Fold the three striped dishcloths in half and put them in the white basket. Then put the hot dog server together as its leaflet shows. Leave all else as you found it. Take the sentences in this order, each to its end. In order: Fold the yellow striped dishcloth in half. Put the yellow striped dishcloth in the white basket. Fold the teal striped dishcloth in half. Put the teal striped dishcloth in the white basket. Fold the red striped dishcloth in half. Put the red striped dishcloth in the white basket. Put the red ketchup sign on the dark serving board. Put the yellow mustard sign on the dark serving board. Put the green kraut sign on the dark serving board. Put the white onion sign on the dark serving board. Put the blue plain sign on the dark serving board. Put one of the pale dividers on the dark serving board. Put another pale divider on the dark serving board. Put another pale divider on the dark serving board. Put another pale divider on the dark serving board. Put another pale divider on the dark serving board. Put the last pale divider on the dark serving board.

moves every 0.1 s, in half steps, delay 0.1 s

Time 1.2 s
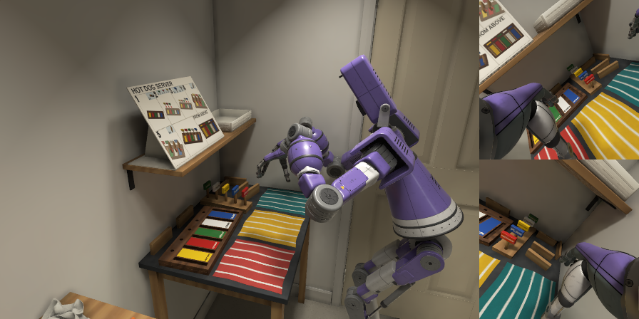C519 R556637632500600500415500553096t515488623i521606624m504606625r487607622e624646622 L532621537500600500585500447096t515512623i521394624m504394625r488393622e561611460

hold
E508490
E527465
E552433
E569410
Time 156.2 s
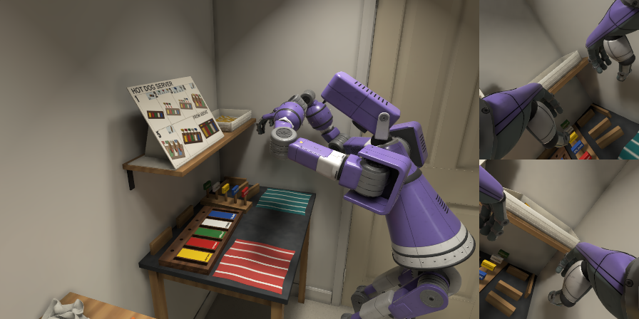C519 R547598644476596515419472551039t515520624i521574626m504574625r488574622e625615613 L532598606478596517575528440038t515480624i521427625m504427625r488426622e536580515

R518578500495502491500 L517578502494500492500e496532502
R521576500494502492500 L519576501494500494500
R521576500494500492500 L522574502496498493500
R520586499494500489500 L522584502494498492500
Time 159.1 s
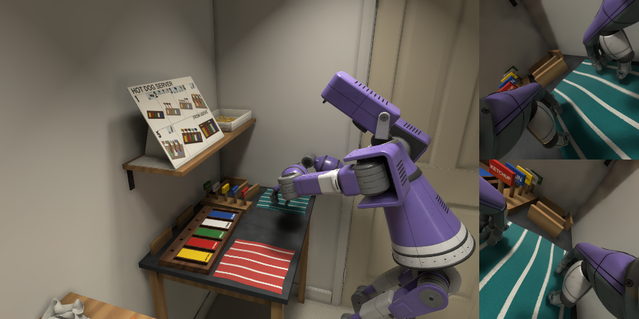C519 R565687643500600500416500555039t515520624i521574626m504574625r488574622e652652598 L551687606500600500581500441039t515480624i521427625m504427625r488426622e547624520

R497514499 L498516501
R498516501 L498516501499500498500
R498514501 L498512501
R498508501 L498506501
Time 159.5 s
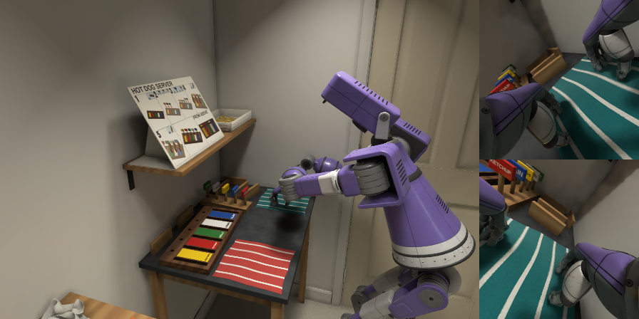C519 R565690643501600500416501555039t515520624i521574626m504574625r488574622e651652597 L550691606500600499581500441039t515480624i521427625m504427625r488426622e548626520

hold
L500502500
R500500500
hold
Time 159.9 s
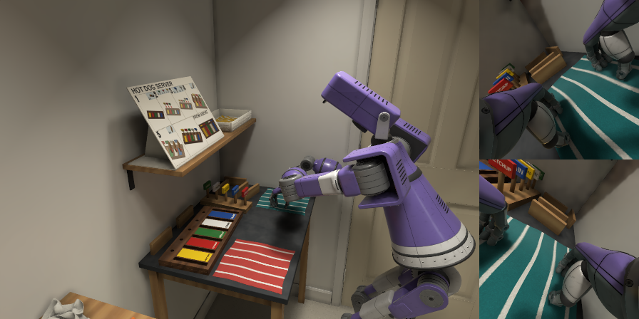C519 R565691643501600500416501555039t515520624i521574626m504574625r488574622e651652597 L550692606501600499581499441039t515480624i521427625m504427625r488426622e548626520

hold
R500504500 L500504500
R500508500 L500508500
R500510500 L500510500
R500514500i501500500 L502512499i500499500
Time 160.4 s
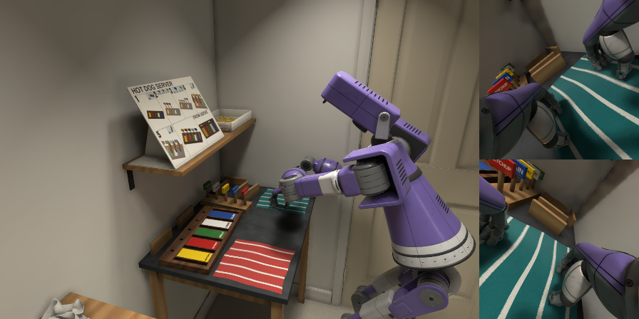C519 R565692643500600500416500555039t515520624i520573625m504573625r488574622e651652597 L550692606500600500581500441038t515480624i521427625m504427625r488426622e549626520

hold
Lt500499501
L500512500m501499501
Li500499501
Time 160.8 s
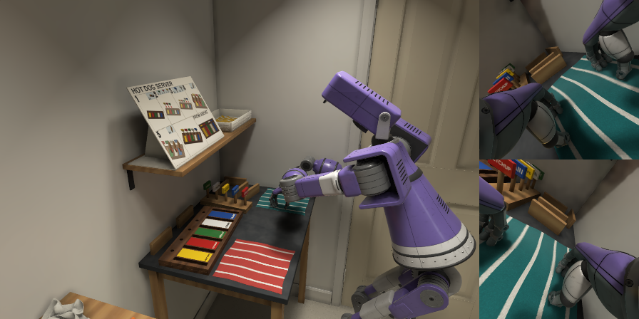C519 R565692643500600500416500555039t515519624i521573625m504573625r488574622e651652597 L550692606500600500581500441038t515480624i521427625m504427625r488426622e549626520

R502512499i501501500
Rt500501500m499501501 L500510500t501500500
Li500498500
hold
R500512500
Rm500501501
Rt501503500i500498500m500498500r500497500 Lt501497500i500501500m500502500r500503500
Rt501505500i499496500m500495500r500495500 Lt500495500i500504500m500505500r500505500
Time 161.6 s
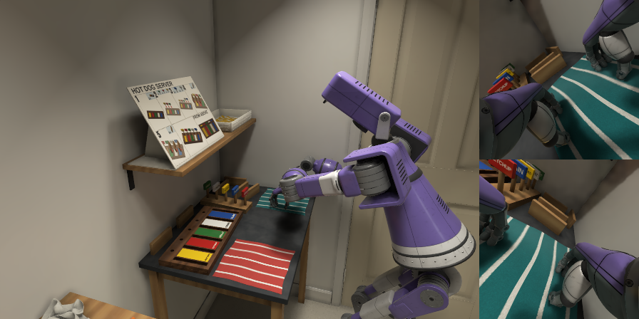C519 R565692643500600500416500555039t515520624i522573625m504573625r488573622e651652597 L550692606500600500581500441038t515480625i521427625m504427625r488426622e549626520

Rr500495500 Lr500505500
Rt500501500i500496500m500495500r500495500 L502512499t500494500i500505500m500505500r500505500
Ri500496500m501500500r500496500 Lt500498500i500505500m499500500r500505500
Ri500496500 Li500505500r500503500
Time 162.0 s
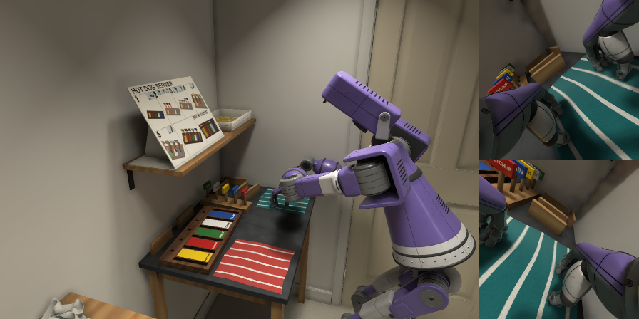C519 R564692643500600500416500555037t515519625i521569625m504572626r488566622e651652597 L550692606500600500581500441035t514480625i521432625m504428626r488433622e549626520

Rt501508499m500497499 L501510497t502482496i500507498m500506498r500502500
Rt502524494i500489497m500493498r500499500 Lt504467489i499515495m501511497
Rt504538487i499481493m500488496 Lt505459482i499522492m501513496r500502500
Rt504537485i499477492m500488497r500498500 L502508499t503474488i499518494m500509498r500503500
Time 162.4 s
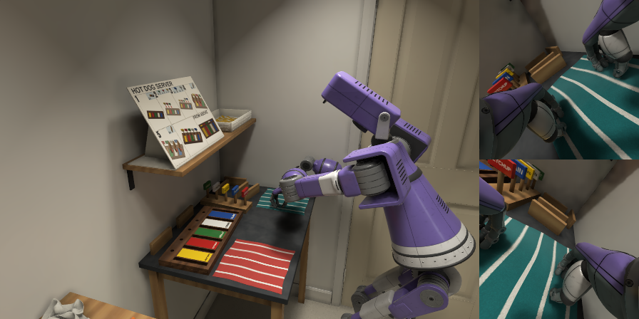C519 R564692643500600500416500555018t516534622i521565625m504567624r488565622e651652597 L550692606500600500581500441002t517456619i520441623m504435623r488435622e549627520

Rt502520491m500491498r500496500 Lt501491497i500509497r500504500
R500500500500500500500t501509496i500487496m500494499r500495500 L500500500500500500500t499519508i501493503m500494503r500499500
Rt502510496i500485495m500496500r500494500 Lt500507505i500501501m500497503r500503500
Rt502511495i499484495m500496500r500495500 Lt501493498i500508498m500503500r500504500
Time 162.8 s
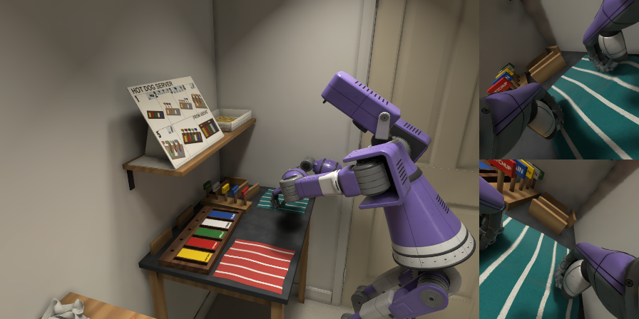C519 R564692643500600500416500555000t516550617i521556623m504556621r488560622e651652597 L550692606500600500581500441004t516460622i521443623m504438624r488438622e549627520

Rt502513494i499483494m500495500r500495500 Lt503479491i500511496m500507498r500505500
Rt503514493i499482493m500495499r500496500 Lt502482492i500511496m500507498r500504500
Rt499479507i500510502m500511503r500508500 Lt499518504i500490502m500493502r500493500
Ri500513502r500509499 Li500488502m500491503
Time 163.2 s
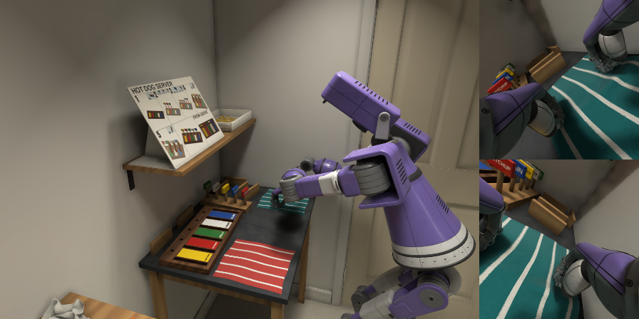C519 R564692643500600500416500555000t516550618i522555624m504553622r488555622e651652597 L550692606500600500581500441000t515452620i522444623m504444622r488443622e549627520

Ri499515502r500509500 Lt500517504i499487502
Rt500492502i499514502m500505502 Li499488503m500495502
Rt500494501i499510501m500503501 Lt500504501
Rt500494501 Li500492502m500496501
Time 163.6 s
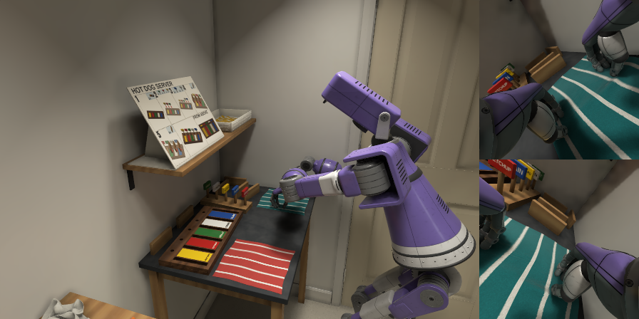C519 R564692643500600500416500555018t515532624i521567625m504564625r488565622e651652597 L550692606500600500580500441019t515470624i520436625m504436625r488435622e549626520

Rt500494501 Lt500503501m500497501
Rt500494501i500504501
Rt500494501
R501504502t500493501i500503501m500503501 L497504499i501493501
R501502502 L497502499
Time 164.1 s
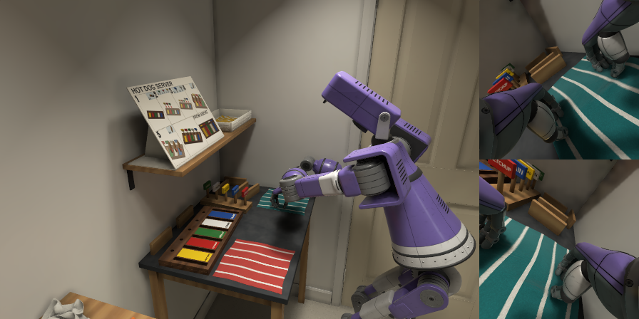C519 R564692643500600500416500555022t515529624i520567625m504565625r488565622e651652597 L550692606500600500580500441022t515471625i521433626m504435625r488435622e548626520

R501498502t500495501i500502501 L498500501i501495501
R503496501t500497501 L498496501i501497501
R502494499t500501501i501499501m500500501 L500494500t500500499
R502494499t500504500i501496500m500498500 L500492500i500503500m500501500
